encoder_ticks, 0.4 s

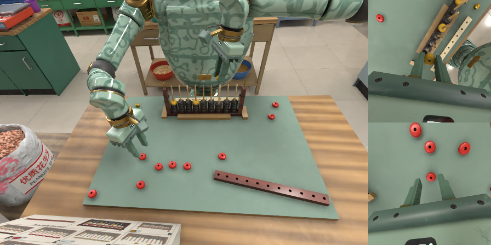R joints 60 28 -42 85 106 -131 15, 551 -197 70, 5 15 -99, 94 -34 -1, 36. L joints 107 30 -88 128 126 -98 58, 344 50 192, 6 -17 -98, -94 -34 0, 23. Torso joints 338. Base. Camera 902 6 563, -68 -11 -73, -8 99 -8
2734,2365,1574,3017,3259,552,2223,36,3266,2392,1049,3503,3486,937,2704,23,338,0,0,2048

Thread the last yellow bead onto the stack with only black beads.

2734,2366,1575,3017,3260,552,2223,36,3234,2396,1033,3515,3438,950,2706,0,338,0,0,2048
